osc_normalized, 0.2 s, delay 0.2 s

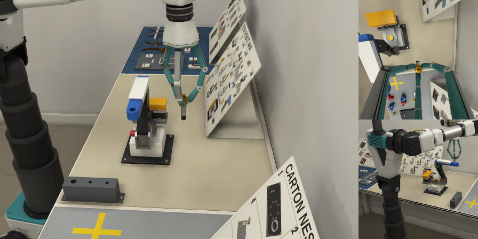R 605 -134 256, 3 0 -100, 87 -49 3, 17, tips 0 -14 199, 13 8 201, -14 8 200. Base. Camera 764 -874 686, -19 82 -55, 98 22 -1

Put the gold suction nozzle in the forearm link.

[-0.192, -0.142, 0.130, 0.004, -0.016, 0.058, 0.97, 0.000, 0.000, 0.000, 0.000, 0.000, 0.000, 0.000, 0.000, 0.000, 0.000, 0.000, 0.000]
